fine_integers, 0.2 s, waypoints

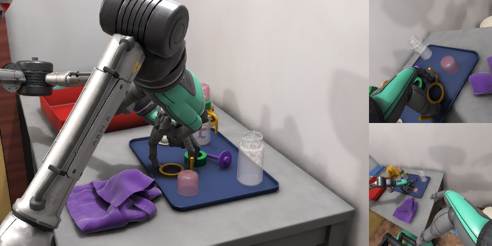R 393 -293 297, -29 65 -70, 95 10 -29, 96, tips 15 -12 123, 24 105 124, 6 106 125, -10 40 66, -21 39 59. L 565 67 29, 0 0 -100, -90 43 0, 63, tips 15 -9 125, 24 -88 125, 6 -88 125, -10 -41 65, -22 -39 59. Base. Camera 217 -855 530, 35 86 -38, 93 -38 1
39266,-29315,29680,-16884,-16789,-3562,9600,1505,-1229,12299,2374,10540,12434,614,10631,12533,-1004,4030,6634,-2101,3879,5927,56485,6720,2856,-16814,26495,48,6349,1542,-919,12464,2381,-8762,12540,583,-8776,12497,-988,-4062,6536,-2166,-3909,5875,0,0,0

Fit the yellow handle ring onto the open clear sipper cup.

39261,-29330,29682,-16883,-16792,-3566,9600,1492,-1200,12307,2312,10564,12424,594,10632,12533,-1014,4068,6628,-2069,3876,5922,56502,6705,1828,-16820,26490,45,6689,1544,-534,12464,2384,-8863,12539,582,-8863,12577,-988,-4057,6627,-2120,-3960,5904,-1,-7,-1
